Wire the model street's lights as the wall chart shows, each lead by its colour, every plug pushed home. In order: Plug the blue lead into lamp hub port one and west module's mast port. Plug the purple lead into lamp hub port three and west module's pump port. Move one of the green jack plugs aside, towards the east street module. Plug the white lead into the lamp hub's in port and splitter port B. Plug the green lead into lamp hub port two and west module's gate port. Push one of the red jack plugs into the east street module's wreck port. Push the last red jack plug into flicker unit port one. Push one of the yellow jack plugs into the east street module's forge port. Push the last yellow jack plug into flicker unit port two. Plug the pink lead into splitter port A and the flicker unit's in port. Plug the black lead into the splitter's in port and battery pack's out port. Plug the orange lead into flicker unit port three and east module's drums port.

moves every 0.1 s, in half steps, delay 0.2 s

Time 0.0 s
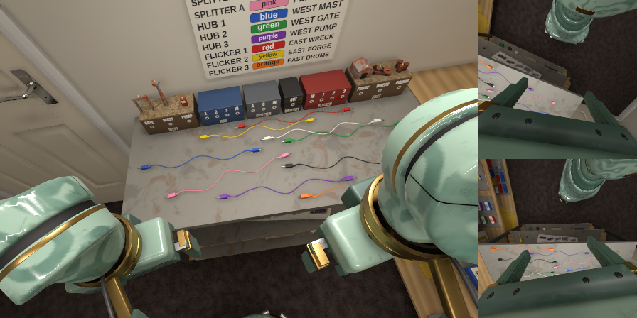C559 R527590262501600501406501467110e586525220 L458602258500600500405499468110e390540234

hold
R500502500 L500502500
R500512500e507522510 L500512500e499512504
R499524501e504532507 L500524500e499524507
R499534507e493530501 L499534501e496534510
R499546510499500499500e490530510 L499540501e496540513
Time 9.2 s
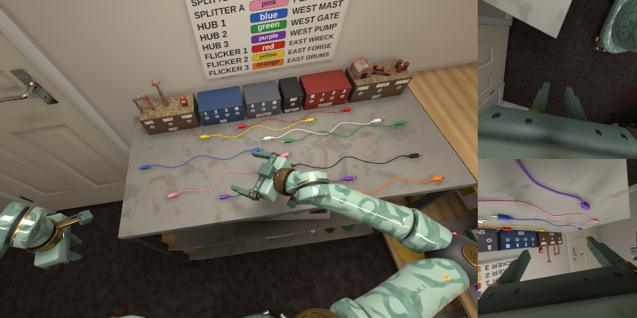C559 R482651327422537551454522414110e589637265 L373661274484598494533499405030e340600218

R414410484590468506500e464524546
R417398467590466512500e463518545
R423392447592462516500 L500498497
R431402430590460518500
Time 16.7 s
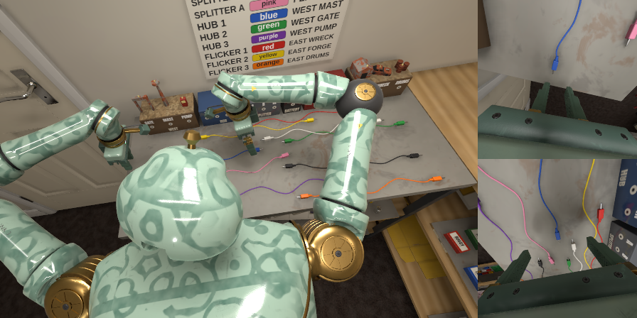C559 R494658358518598502485501599110e554602338 L394661342483598497515499401030e351600292

B507498496
B505499497
B504499498
hold
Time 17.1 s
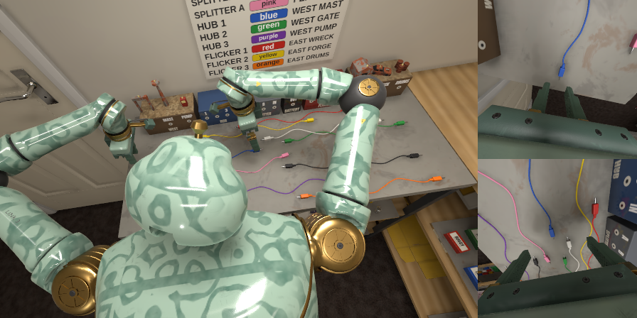C559 R497658361518598501487501599110e557602341 L396661347483598497513499401030e353600299

hold
hold
hold
hold
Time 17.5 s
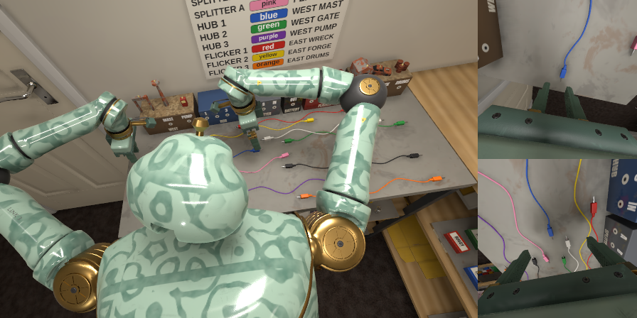C559 R497658362518598501487501599110e557602342 L396661348483598497513499401030e353600300

R500510494500500500460 L504506496500500500496
R499522487500500500460 L507514493
R499530484500500500460 L509520492
R497534486500502500460 L510524490
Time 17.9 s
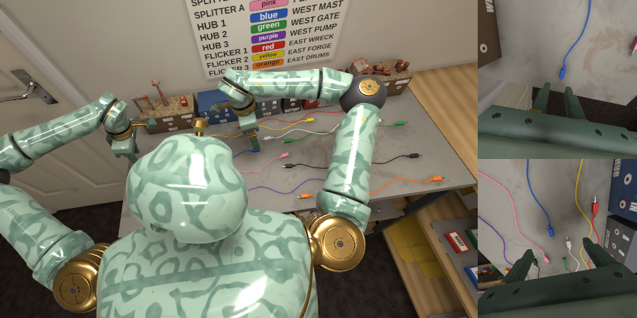C559 R497660361518598501487501599070e557604342 L397663347483598497513499401026e353601300

R499538487500502500460 L510526490
R499536487500502500489 L507526493
R500530489 L506524494
R500522494 L501518496
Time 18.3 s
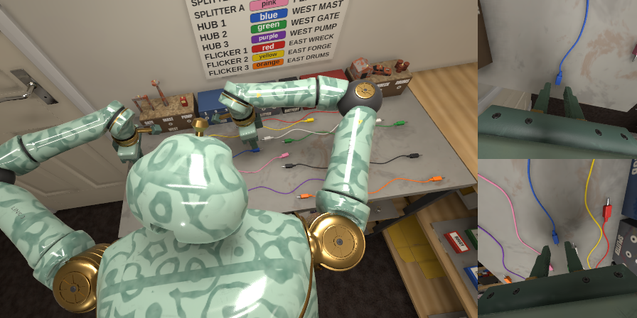C559 R496668358518598501488501599026e557609344 L399668346483598497513499401026e353604301

L500510497
hold
hold
hold
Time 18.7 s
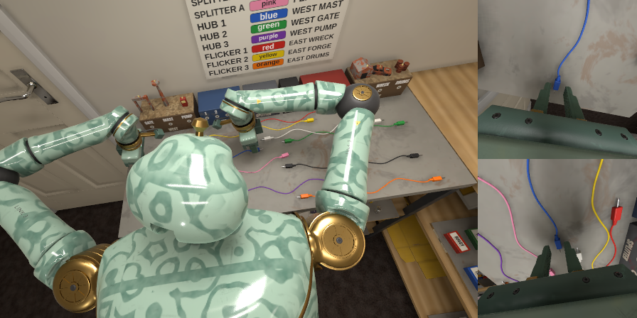C559 R496671357518598501488501599026e558610344 L399671345483598497513499401026e353605302

L500500500
L499506501501502499500
L497510500
L496510499
L499510499
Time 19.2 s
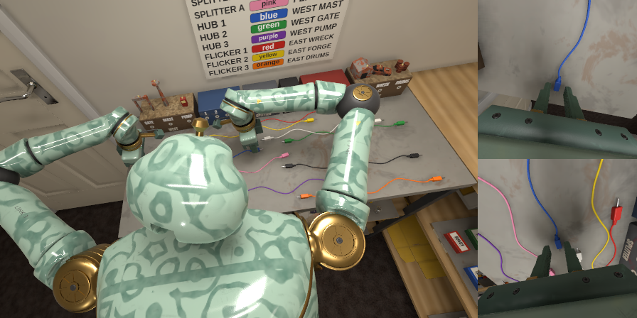C559 R496671357518598501488501599026e558610344 L399672346484599498512500401026e352606302

L500508497
L499506499
L499506499
L500506500
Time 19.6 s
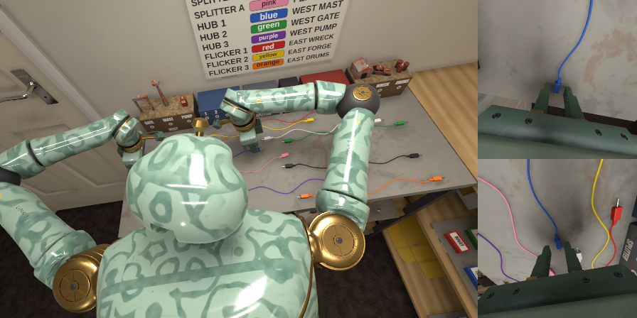C559 R496671357518598501488501599026e558610344 L398675345484599498512500401026e352607302

hold
L499502499
hold
L499502499
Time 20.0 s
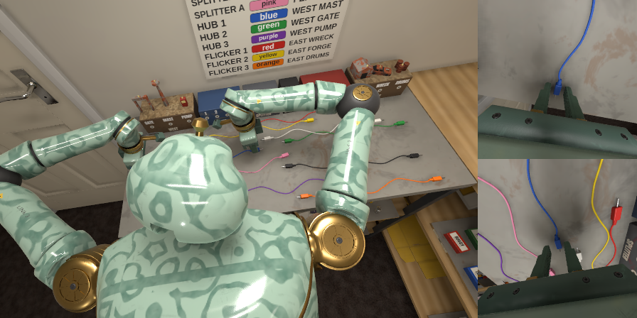C559 R496671357518598501488501599026e558610344 L398676346484599498512500401026e352607302

L501502499
L501502499
L499502499
L499502499
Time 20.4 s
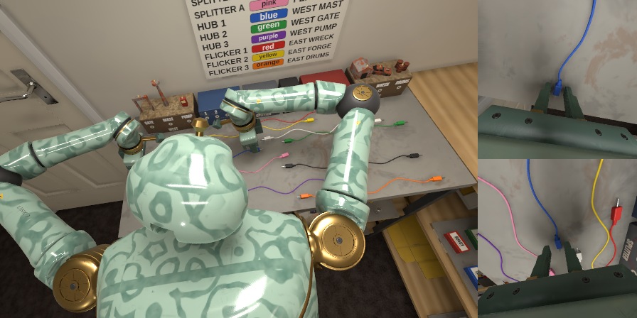C559 R496671357518598501488501599026e558610344 L398676345484599498512500401026e352608302

L499502499
L500502500
L500502500
L500504497
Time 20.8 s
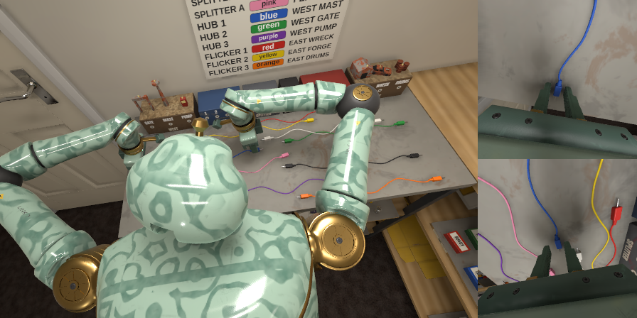C559 R496671357518598501488501599026e558610344 L398677345484599498512500401026e352608302

L500500500
hold
hold
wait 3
L501498499
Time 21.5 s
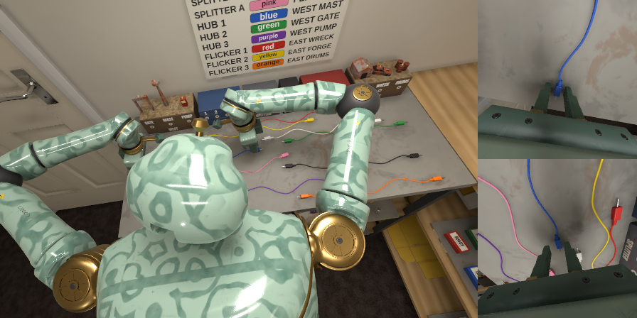C559 R496671357518598501488501599026e558610344 L398677346484599497512500401026e352608302

L501496499
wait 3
R501502499
R503506500
R504508501
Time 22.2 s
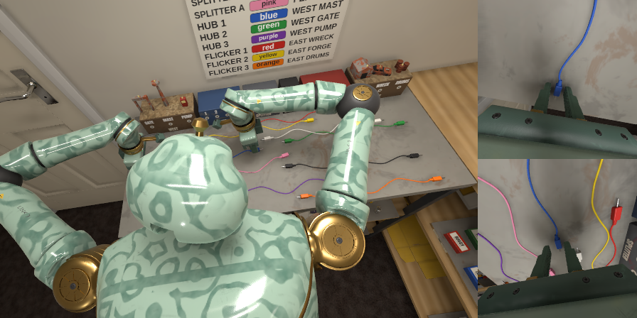C559 R496671357518598501488501599026e558610344 L398677346484599498512500401026e352608302

R503508500
R501510499500502500500
R501510499
R503510500
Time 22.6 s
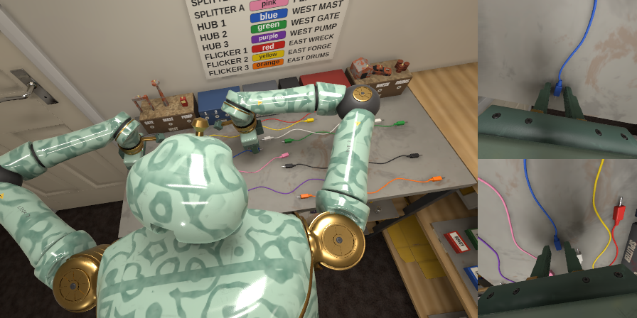C559 R497673358518598501488501599026e558611344 L398677346484599498512500401026e352608302

R503510500
R501508499
R501506499
R501504499
